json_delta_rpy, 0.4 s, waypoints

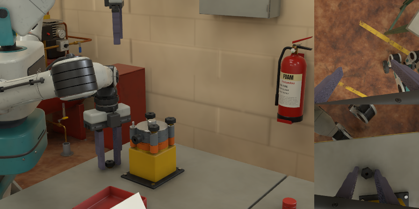R 350 -80 16, 0 0 -100, 81 59 0, 42. L 351 445 296, 0 0 -100, 0 -100 0, 128. Camera 484 -1299 572, 1 95 -30, 100 -1 -2

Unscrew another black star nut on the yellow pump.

{"right": {"position": {"x": 0.3, "y": 0.1, "z": 59.0}, "rotation": {"roll": 0.1, "pitch": -0.1, "yaw": -23.0}}, "left": {"position": {"x": -0.1, "y": 0.1, "z": 0.0}}}
